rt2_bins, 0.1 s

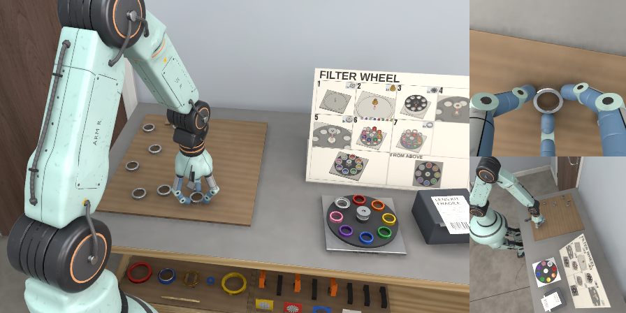R 350 -159 24, 0 0 -100, 45 89 0, 38, tips 0 -26 147, 23 14 147, -24 14 147. Base. Camera -483 -313 829, 78 5 -63, 5 -100 -2

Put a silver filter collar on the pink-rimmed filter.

0 128 128 128 128 128 128 217 128 128 128 128 128 128 128 128 128 128 128 128
